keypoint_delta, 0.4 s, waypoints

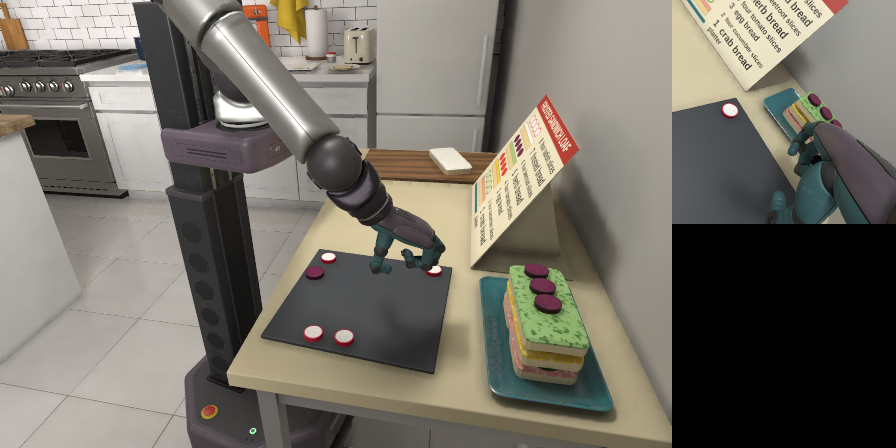R 99 424 609, 0 100 -1, 99 0 14, 30, tips 16 16 107, 16 78 108, 6 43 74, -10 40 66, -21 39 60. Base. Camera 522, -2 47 88, 100 4 0

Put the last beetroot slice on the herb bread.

R377535598509500490492500514t500501500i500499500m500500500r500500500l500500500 B500500500
